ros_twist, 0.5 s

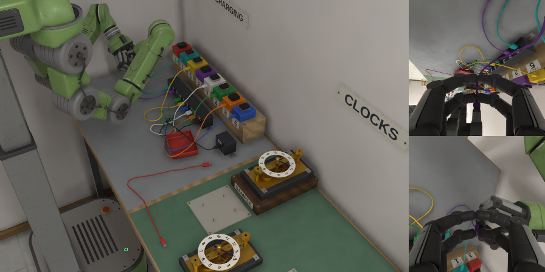R 385 123 999, -22 58 -79, -28 73 62, 0, tips 18 -8 130, 18 5 131, -18 10 131, -18 -10 131. L 395 149 968, 24 -66 -71, 94 34 0, 0, tips 19 7 131, 18 -5 131, -18 -8 130, -18 8 130. Base. Camera -98 -1275 1966, 36 64 -68, 87 -49 -1

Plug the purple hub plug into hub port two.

right_twist: {linear: {x: -0.001, y: 0.000, z: 0.000}, angular: {x: 0.00, y: 0.03, z: -0.05}}
right_gripper: {position: 0.000}
right_thumb: {thumb_x: 0.000, thumb_y: 0.000, thumb_z: 0.000}
right_index: {index_x: 0.000, index_y: 0.003, index_z: 0.001}
right_middle: {middle_x: 0.000, middle_y: 0.000, middle_z: 0.000}
right_ring: {ring_x: 0.000, ring_y: 0.000, ring_z: 0.000}
left_twist: {linear: {x: 0.000, y: 0.000, z: 0.000}, angular: {x: 0.00, y: 0.00, z: 0.00}}
left_gripper: {position: 0.000}
left_thumb: {thumb_x: 0.000, thumb_y: 0.003, thumb_z: -0.001}
left_index: {index_x: 0.000, index_y: 0.000, index_z: 0.000}
left_middle: {middle_x: 0.000, middle_y: 0.000, middle_z: 0.000}
left_ring: {ring_x: 0.000, ring_y: 0.000, ring_z: 0.000}
cmd_vel: {linear: {x: 0.000, y: 0.000}, angular: {z: 0.000}}
